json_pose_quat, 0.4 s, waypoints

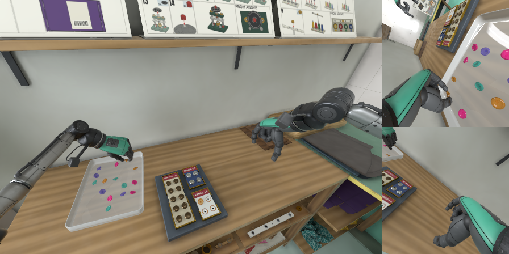R 491 -288 201, 0 -1 -100, 97 26 0, 49, tips 15 3 125, 15 91 125, 6 43 74, -10 40 66, -22 39 60. L 641 217 45, 34 -2 -94, 6 100 1, 7, tips 15 -32 124, 15 -63 126, 7 -44 72, -10 -40 64, -22 -39 58. Base. Head -6 26. Camera 146 -10 521, 83 -9 -54, -10 -99 1
{"right": {"position": [0.491, -0.288, 0.201], "rotation": [0.001, 0.607, 0.794, -0.004], "gripper": 0.049, "thumb": [0.015, 0.003, 0.125], "index": [0.015, 0.091, 0.125], "middle": [0.006, 0.043, 0.074], "ring": [-0.010, 0.040, 0.066], "little": [-0.022, 0.039, 0.060]}, "left": {"position": [0.641, 0.217, 0.045], "rotation": [0.175, 0.030, 0.984, -0.003], "gripper": 0.007, "thumb": [0.015, -0.032, 0.124], "index": [0.015, -0.063, 0.126], "middle": [0.007, -0.044, 0.072], "ring": [-0.010, -0.040, 0.064], "little": [-0.022, -0.039, 0.058]}, "base": [0.000, 0.000, 0.000], "head": [-0.105, 0.455]}

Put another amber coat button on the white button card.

{"right": {"gripper": 0.050, "middle": [0.006, 0.043, 0.073], "ring": [-0.010, 0.040, 0.065], "little": [-0.021, 0.039, 0.060]}, "left": {"position": [0.572, 0.108, 0.066], "rotation": [0.170, -0.199, 0.964, 0.039], "gripper": 0.004, "thumb": [0.015, -0.034, 0.124], "index": [0.015, -0.061, 0.125], "middle": [0.006, -0.044, 0.072], "little": [-0.021, -0.039, 0.058]}}
